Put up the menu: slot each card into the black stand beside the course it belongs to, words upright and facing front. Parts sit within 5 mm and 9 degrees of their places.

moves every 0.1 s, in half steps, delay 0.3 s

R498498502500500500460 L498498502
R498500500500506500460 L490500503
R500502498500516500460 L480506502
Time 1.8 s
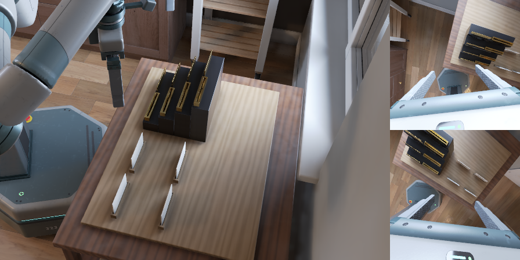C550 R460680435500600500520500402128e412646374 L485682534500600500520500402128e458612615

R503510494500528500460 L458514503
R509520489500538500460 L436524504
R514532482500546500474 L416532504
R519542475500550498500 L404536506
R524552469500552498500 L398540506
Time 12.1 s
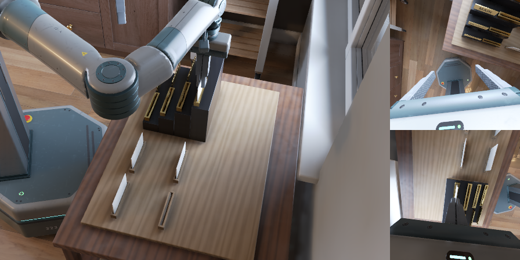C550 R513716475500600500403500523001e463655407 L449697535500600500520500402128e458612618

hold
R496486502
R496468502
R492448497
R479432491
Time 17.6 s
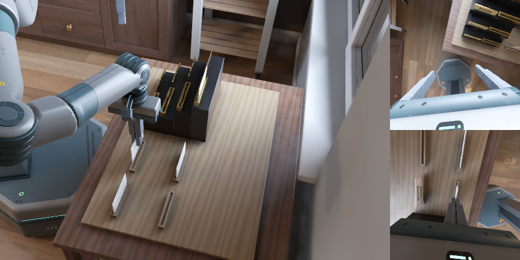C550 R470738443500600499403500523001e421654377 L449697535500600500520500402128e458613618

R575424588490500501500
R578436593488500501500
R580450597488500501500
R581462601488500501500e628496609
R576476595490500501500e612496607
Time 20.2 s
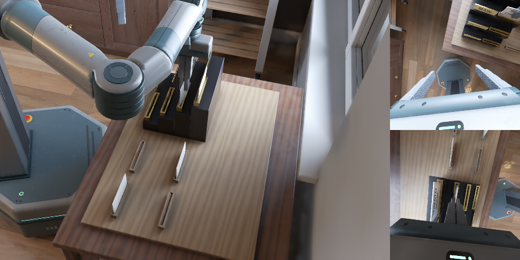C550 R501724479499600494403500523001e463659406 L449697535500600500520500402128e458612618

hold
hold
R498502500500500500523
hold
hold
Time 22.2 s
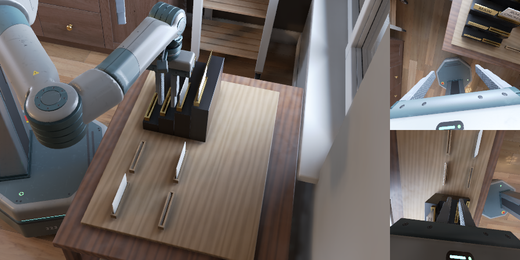C550 R487716451501600501403500523024e432653382 L449697535500600500520500402128e458612618

R425552380
R427556382
R427560384e380476476
R434558391
R442554402
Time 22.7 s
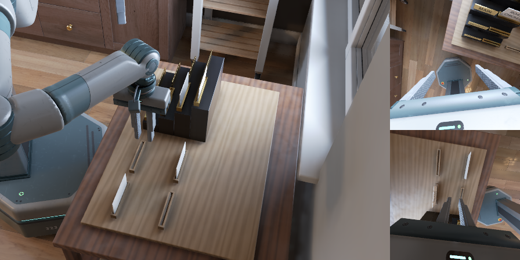C550 R472726427500600501403500523024e405648372 L449697535500600500520500402128e458612618

R456542423
R471530445
R484522468
R492518485
hold
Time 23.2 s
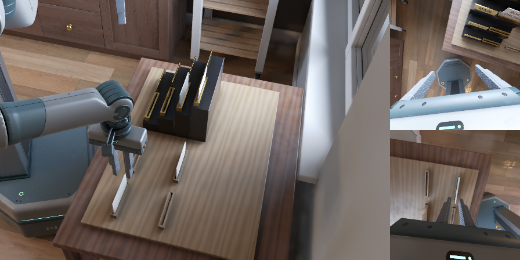C550 R461737407500600501403500523024e388644370 L449697535500600500520500402128e458613618

hold
R498500502
hold
hold
R498514502
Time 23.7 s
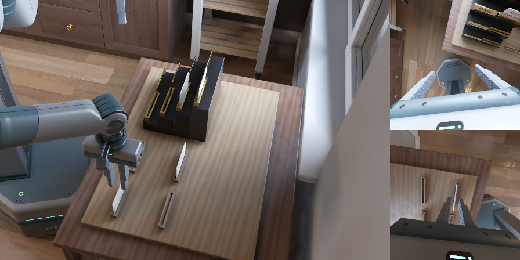C550 R460740404500600500403500523024e387644370 L449697535500600500520500402128e458613618

R496530502
R496546502
R496554502
R498550502
R498542502
R498526500
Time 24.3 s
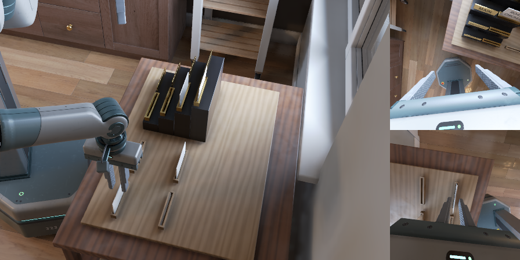C550 R460745405500600500403500523024e389644370 L449697535500600500520500402128e458613618

R496514500
hold
hold
hold
R500498502500500500476
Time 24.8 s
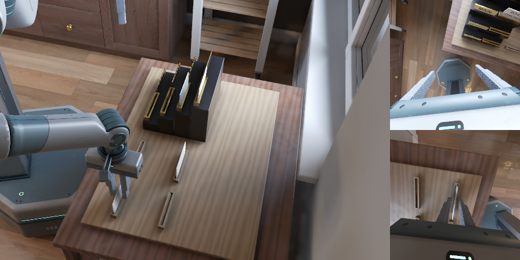C550 R460752405500600500403500523024e392645371 L449697535500600500520500402128e458613618

hold
hold
hold
hold
hold
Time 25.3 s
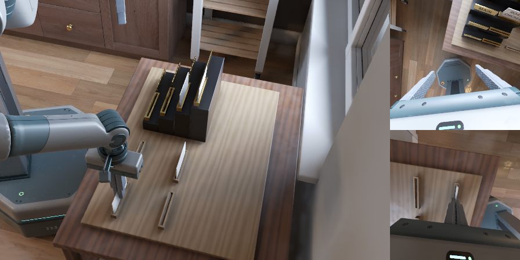C550 R460752405500600500403500523001e392645371 L449697535500600500520500402128e458613618

R498486502
R496472502
R496452500
R499438506
R508432529498500500500
R519432558496500500500
R531434589494500503500
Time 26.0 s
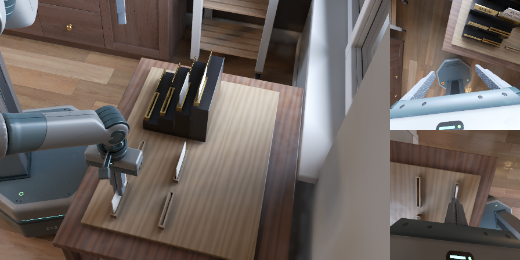C550 R460747405500600500403500523001e390644370 L449697535500600500520500402128e458613618

R539438608492500503500
R543442620492500503500
R544446626492500501500
R544448628492500501500
R546452629492500501500
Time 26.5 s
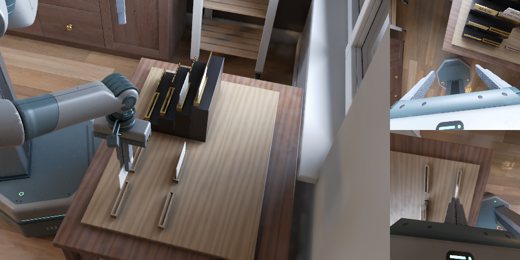C550 R466734420499600497403500523001e401647372 L449697535500600500520500402128e458613618

R546456629e650530558
R546460629494500501500e654520572
R546464631492500501500
R546468631492500501500
R547476633492500503500
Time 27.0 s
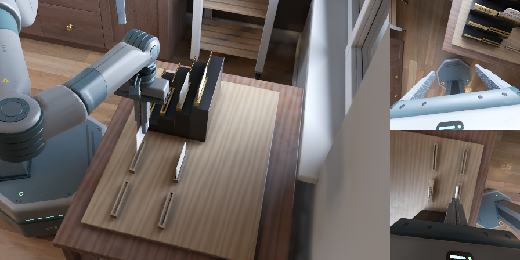C550 R475726445498600492403500523001e429654380 L449697535500600500520500402128e458612618

R547486633492500503500
R542498626
R534510613494500501500
R525518586494500501500
R515520559
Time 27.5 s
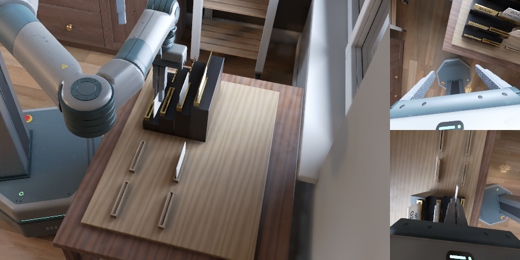C550 R485722470496599486403499523001e457657400 L449697535500600500520500402128e458612618

R506520532
R502516514498500498500
R499512506
hold
hold
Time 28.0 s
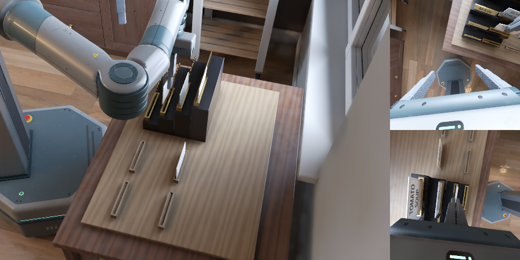C550 R488726482496599483403500523001e467660412 L449697535500600500520500402128e458612618

hold
hold
R498510498500498500500
R498520496
R500526502502498500500
R501524508506500499500
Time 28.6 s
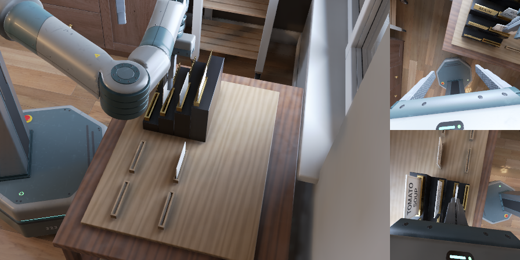C550 R488727482496598483403500523001e468661412 L449697535500600500520500402128e458612618

R501520508514500496500
R498516500521500493500
R495518495527500493500
R495520493525500493500
R495514493518500496500
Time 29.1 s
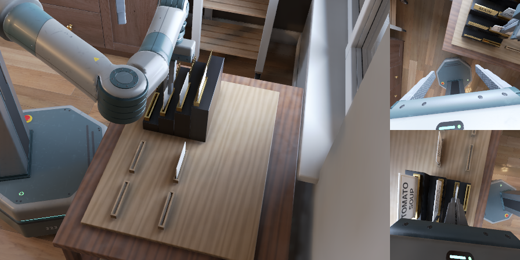C550 R489732482497599488403500523001e465663409 L449697535500600500520500402128e458612618

hold
R498502498
hold
hold
R498502500500500500523
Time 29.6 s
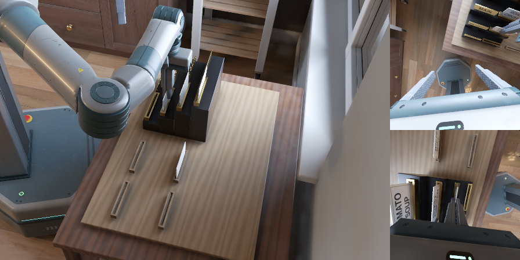C550 R488734481500600500403500522001e458664402 L449697535500600500520500402128e458612618

hold
hold
hold
R498492502
R498476502
R498454500e504476500
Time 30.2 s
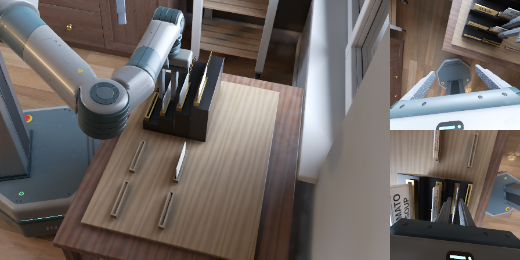C550 R488735481500600500403500523024e458665402 L449697535500600500520500402128e458612618

R499424494e501462496
R500400482e495452489
R505392455e477452473
R509400426e459452459
R519434395
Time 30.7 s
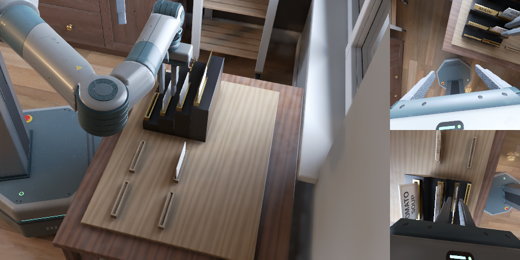C550 R489725480500600500403500523024e458660401 L449697535500600500520500402128e458612618

R527472376
R532516367
R534548369
R535572377
R534586385
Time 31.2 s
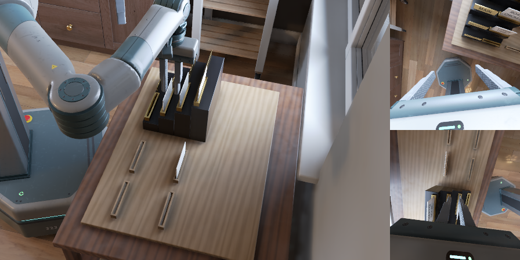C550 R493714461500600501403500523024e446654390 L449697535500600500520500402128e458612618

R530594400
R524594414498502498500
R513578438
R505558459
R502538480
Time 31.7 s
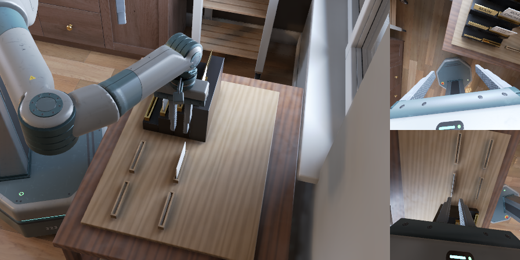C550 R499730439499600501403499523024e435657384 L449697535500600500520500402128e458612618

R499526492
hold
R498506500
hold
hold
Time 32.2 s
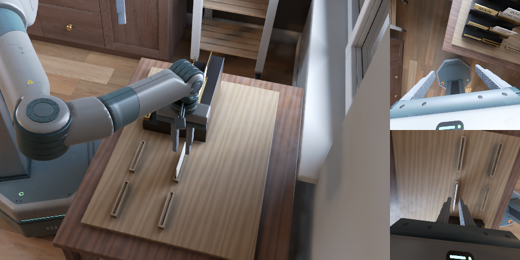C550 R500740434500600500403500523024e433659383 L449697535500600500520500402128e458612618

hold
R496514502500498500500
R496530502
R494548503
R496554500e511508507
R496550500e509512507
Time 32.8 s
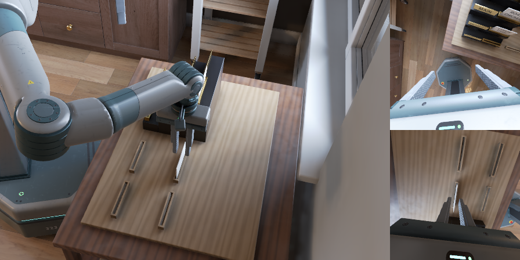C550 R500742434500600500403500523024e433659383 L449697535500600500520500402128e458612618

R498540500e507510505
R498526500e507510505
hold
R498504502
hold
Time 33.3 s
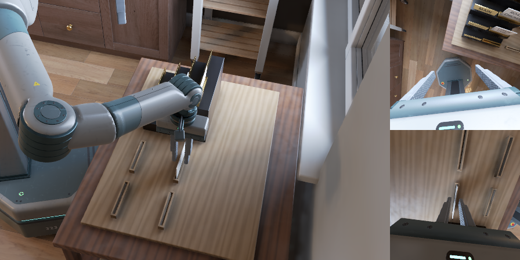C550 R500751433500600500403500523024e434661384 L449697535500600500520500402128e458612618

hold
R498498502500500500476
hold
hold
hold
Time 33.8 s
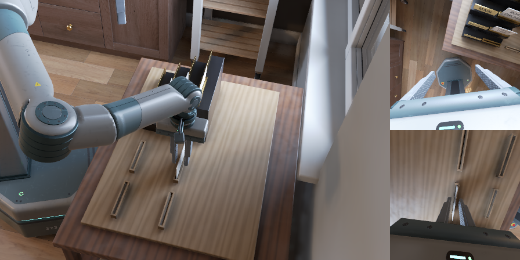C550 R500752434500600500403500523007e434661384 L449697535500600500520500402128e458612618

hold
hold
hold
R498486500
R498472500
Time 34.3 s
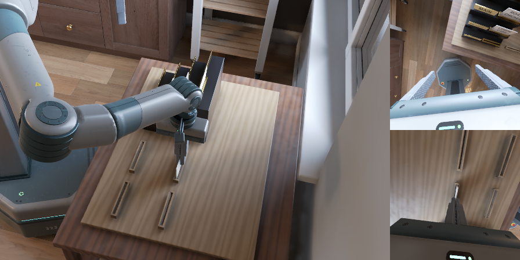C550 R500752434500600500403500523001e435661384 L449697535500600500520500402128e458612618

R498452500
R492436503
R469424514498500500500
R443414527496500500500
R417410544492500501500
R401410561490500501500
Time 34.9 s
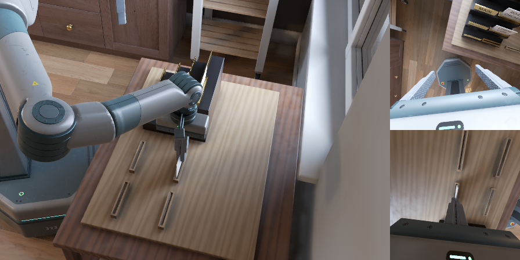C550 R500745434500600500403500523001e433659383 L449697535500600500520500402128e458612618

R397416579490500503500
R399428595490500503500
R411448614491500505500e571500540
R427468630491500505500
R455496641491500505500
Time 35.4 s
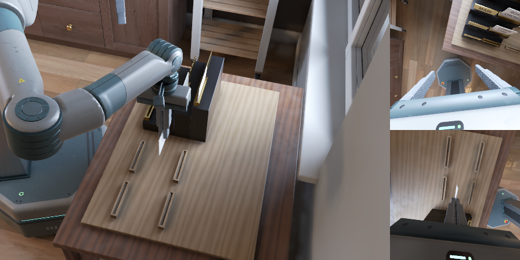C550 R484729444500600495403501523001e431656382 L449697535500600500520500402128e458612618

R480520646490500503500
R501540639490500503500
R513550623490500503500
R516546595492500503500
R512538565494500501500
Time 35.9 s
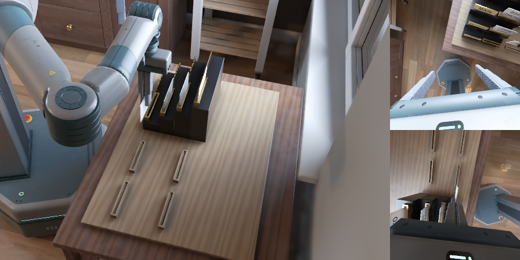C550 R473726469498599488403500522001e454660398 L449697535500600500520500402128e458612618

R507526537496500500500
R502520518
hold
hold
hold
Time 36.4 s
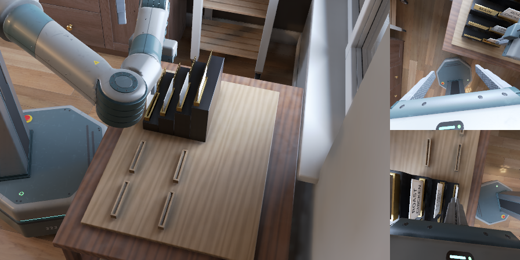C550 R476734484496598483403500523001e467667412 L449697535500600500520500402128e458612618

hold
R498512500
R498524498
R499530504502500498500
R499526510506500497500
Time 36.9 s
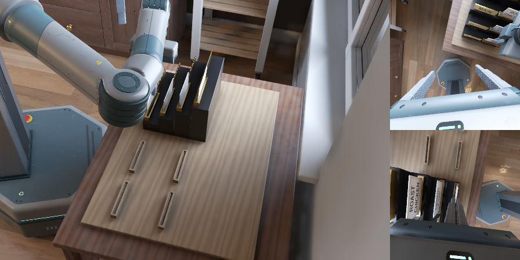C550 R476735485496598483403500523001e467667412 L449697535500600500520500402128e458612618

R499520508514500496500
R498518500522500495500
R498520496527500493500
R495522493525500493500
R495514495518500496500
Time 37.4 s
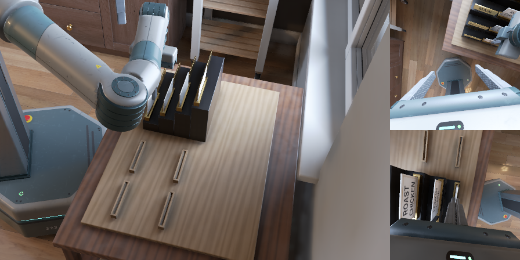C550 R476741485497599488403500523001e464670410 L449697535500600500520500402128e458612618

hold
R498504498
hold
hold
hold
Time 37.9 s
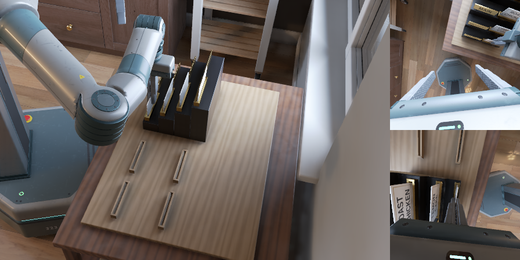C550 R476743484500600500403500523001e456670402 L449697535500600500520500402128e458612618

R498502500500500500523
hold
hold
hold
R496486500
R496468500e504480500
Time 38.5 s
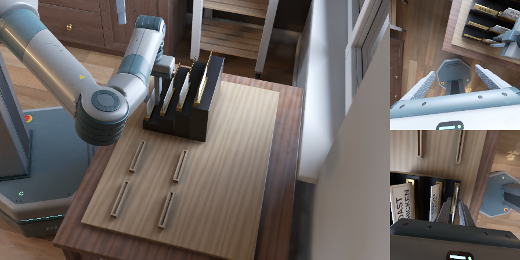C550 R476744484500600500403500523024e456670402 L449697535500600500520500402128e458612618

R493444495
R488422481
R476406465
R461396448
R452398439500500500540
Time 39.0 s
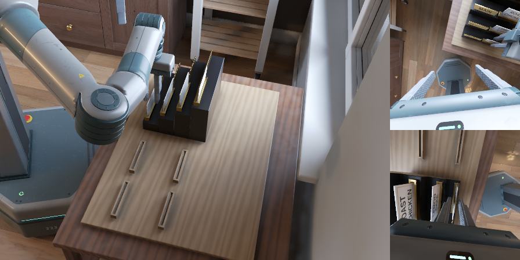C550 R476739483500600500403500523024e456667401 L449697535500600500520500402128e458612618

R450410436500500500540
R459426445500500500540
R473446457498500500511
R482466472
hold
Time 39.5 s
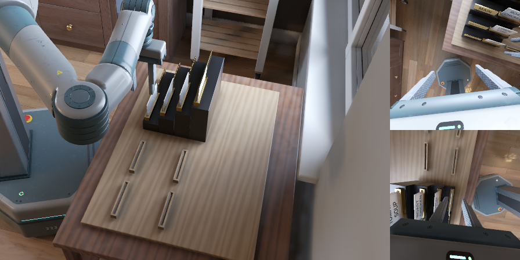C550 R469720473501600501403500523068e445657390 L449697535500600500520500402128e458612618

hold
hold
hold
hold
hold
